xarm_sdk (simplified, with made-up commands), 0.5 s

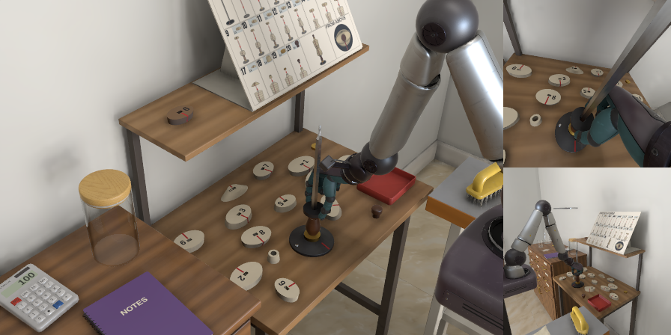R 507 35 112, 13 28 -95, 91 -42 0, 35, tips 15 10 125, 15 74 126, 7 45 62, -10 43 56, -22 42 51. Base. Camera -146 976 1070, 54 -59 -60, -74 -67 0
arm.set_servo_cartesian([507.5, 35.1, 112.3, 179.9, -18.0, 65.1])
arm.set_gripper_position(310)
arm.move_thumb(14.6, 9.8, 124.6)
arm.move_index(15.5, 74.1, 125.6)
arm.move_middle(6.7, 45.5, 62.4)
arm.move_ring(-9.9, 43.1, 56.0)
arm.move_little(-22.0, 42.2, 50.8)
base.move(0.0, 0.0, 0.0)

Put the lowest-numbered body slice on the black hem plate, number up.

arm.set_servo_cartesian([495.5, -5.7, 111.0, 180.0, -17.9, 60.9])
arm.set_gripper_position(563)
arm.move_thumb(14.9, -6.7, 124.6)
arm.move_index(15.2, 98.4, 125.6)
arm.move_middle(6.7, 43.7, 72.5)
arm.move_ring(-9.9, 40.9, 60.7)
arm.move_little(-22.0, 40.7, 55.3)
base.move(-0.1, 0.1, 0.0)
